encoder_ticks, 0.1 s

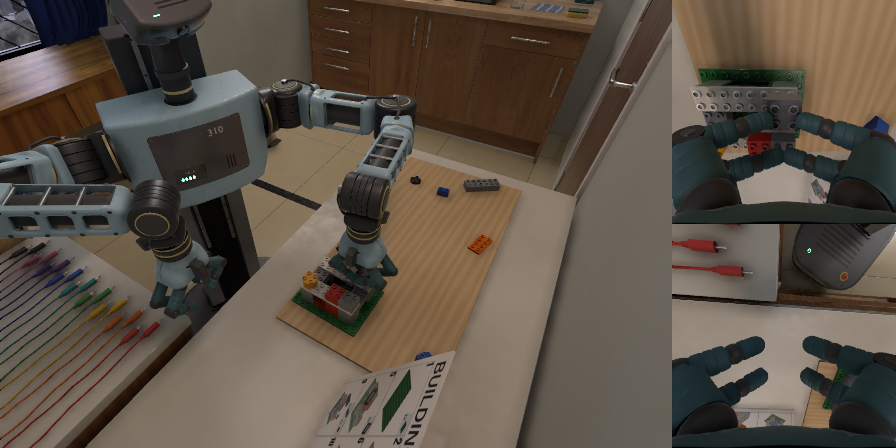R joints 125 43 -114 121 -68 79 130, 385 -133 876, 0 0 -100, -50 86 0, 32, tips 19 -24 109, 19 24 109, -19 24 109, -19 -24 109. L joints 94 39 -87 93 -87 95 78, 505 158 851, 0 0 -100, 91 41 0, 20, tips 19 18 109, 19 -18 110, -19 -6 105, -19 6 105. Torso joints 541. Base. Camera 870 -124 1451, -61 38 -69, 54 84 -2
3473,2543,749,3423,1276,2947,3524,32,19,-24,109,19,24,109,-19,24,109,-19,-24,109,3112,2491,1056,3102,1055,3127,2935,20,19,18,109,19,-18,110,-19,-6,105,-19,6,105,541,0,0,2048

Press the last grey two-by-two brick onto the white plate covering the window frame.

3473,2543,749,3423,1276,2947,3524,32,19,-24,109,19,24,109,-19,24,109,-19,-24,109,3098,2495,1049,3113,1039,3106,2939,5,19,10,105,19,-4,101,-19,-5,103,-19,5,104,541,0,0,2048
